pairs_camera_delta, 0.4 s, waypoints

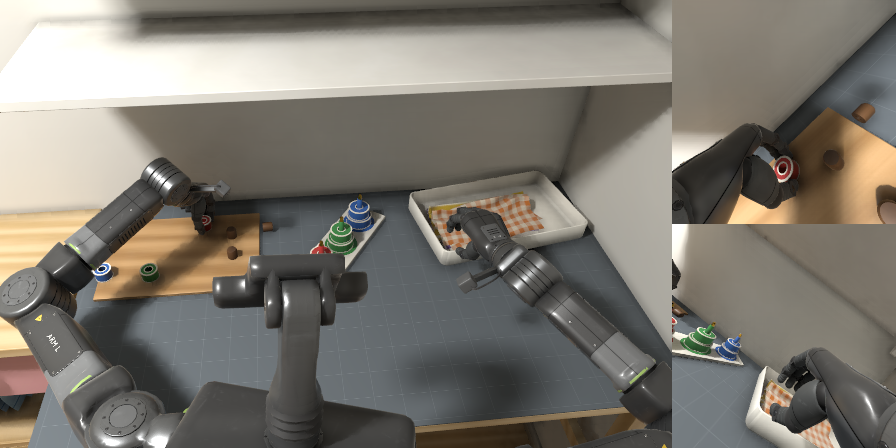R 240 30 1090, -20 20 96, -24 -96 15, 30, tips 15 24 124, 21 69 125, 4 69 125, -13 70 122, -28 72 109. L -298 -3 1247, 0 75 66, -7 66 -74, 28, tips 15 -24 124, 24 -66 126, 7 -68 125, -10 -41 58, -22 -41 52. Base. Camera 855, 1 -74 -67

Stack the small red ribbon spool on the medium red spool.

R: position x=+0 y=+0 z=+0 rotation rx=+0.0 ry=+0.4 rz=+0.1 grip=-1 thumb thumb_x=+0 thumb_y=+0 thumb_z=+0 index index_x=+0 index_y=+1 index_z=+0 middle middle_x=+0 middle_y=+0 middle_z=+0 ring ring_x=+0 ring_y=+0 ring_z=+0 little little_x=+0 little_y=-1 little_z=+0 | L: position x=+3 y=-25 z=-24 rotation rx=+0.6 ry=-0.2 rz=+0.3 grip=-14 thumb thumb_x=+2 thumb_y=-17 thumb_z=-5 index index_x=-2 index_y=+10 index_z=-3 middle middle_x=+0 middle_y=+8 middle_z=-3 ring ring_x=+0 ring_y=-1 ring_z=-2 little little_x=+0 little_y=+0 little_z=+0 | base forward=+0 left=+0 turn_left=+0.0
